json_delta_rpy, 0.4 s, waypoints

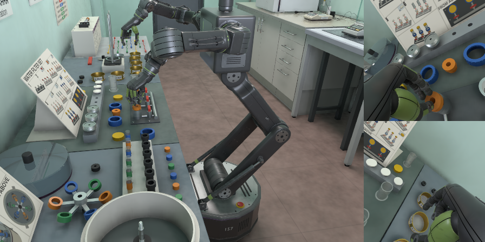R 441 -353 1015, 0 0 -100, 100 -1 0, 31, tips 15 15 124, 15 79 126, 6 44 74, -10 40 66, -21 39 59. L 435 105 866, 2 1 -100, -97 -26 -2, 8, tips 15 -36 125, 24 -59 126, 6 -58 125, -10 -40 66, -22 -39 59. Base. Camera 456 1321 1409, -16 -87 -47, -98 18 1

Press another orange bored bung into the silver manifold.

{"right": {"position": {"x": -1.3, "y": -0.2, "z": 0.5}, "thumb": {"thumb_x": 0.0, "thumb_y": 0.1, "thumb_z": 0.0}, "middle": {"middle_x": 0.0, "middle_y": 0.0, "middle_z": 0.1}, "ring": {"ring_x": 0.0, "ring_y": 0.1, "ring_z": -0.3}, "little": {"little_x": 0.2, "little_y": 0.0, "little_z": -0.6}}, "left": {"position": {"x": -1.6, "y": 0.5, "z": -20.5}, "grip": 0.09, "thumb": {"thumb_x": 0.1, "thumb_y": 0.4, "thumb_z": 0.1}, "index": {"index_x": 0.3, "index_y": -0.1, "index_z": 0.4}, "middle": {"middle_x": 0.1, "middle_y": -0.2, "middle_z": 0.3}, "ring": {"ring_x": 0.0, "ring_y": -0.1, "ring_z": 1.0}, "little": {"little_x": 0.2, "little_y": 0.0, "little_z": 0.1}}, "base": {"forward": 0.1, "left": -0.1, "turn_left": 0.0}}
